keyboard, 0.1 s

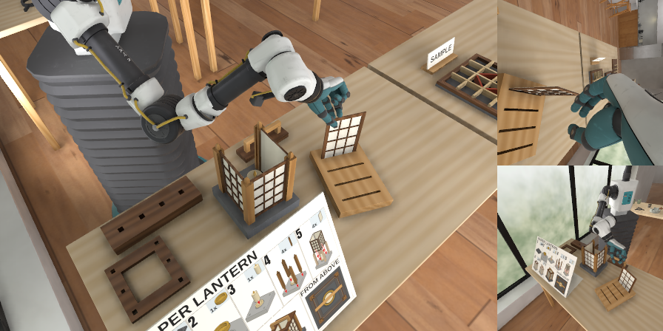R 183 597 602, 53 82 -19, 28 3 96, 17, tips 15 31 124, 24 63 125, 6 63 125, -10 41 66, -21 39 59. Base. Camera 833, -3 79 61, 100 3 0

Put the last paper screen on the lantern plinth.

> d4 f1 w4 q2 x1
